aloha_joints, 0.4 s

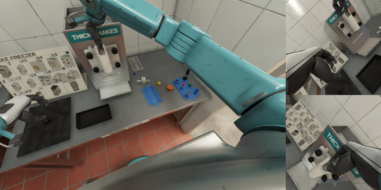R joints 91 5 -63 68 47 -83 39, 635 2 1082, 3 -1 -100, 97 25 2, 8, tips 15 31 124, 15 64 125, 7 45 63. L joints 32 80 -40 140 25 -53 64, 449 278 969, 31 -5 -95, -94 16 -31, 36, tips 16 -21 124, 24 -72 125, 6 -72 125. Torso joints 301. Base. Camera 138 -25 1345, 53 -20 -82, -35 -94 0
[0.555, 1.396, -0.702, 2.444, 0.434, -0.930, 1.110, 0.37, 0.016, -0.021, 0.124, 0.024, -0.072, 0.125, 0.006, -0.072, 0.125, 1.593, 0.095, -1.098, 1.183, 0.827, -1.449, 0.684, 0.08, 0.015, 0.031, 0.124, 0.015, 0.064, 0.125, 0.007, 0.045, 0.063, 0.301, 0.000, 0.000, 0.000]

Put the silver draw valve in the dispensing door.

[0.555, 1.397, -0.702, 2.444, 0.434, -0.930, 1.110, 0.37, 0.016, -0.021, 0.124, 0.024, -0.072, 0.125, 0.006, -0.072, 0.125, 1.543, 0.106, -1.114, 1.205, 0.796, -1.416, 0.700, 0.00, 0.016, 0.048, 0.119, 0.018, 0.048, 0.120, 0.007, 0.045, 0.063, 0.301, 0.000, 0.000, 0.000]
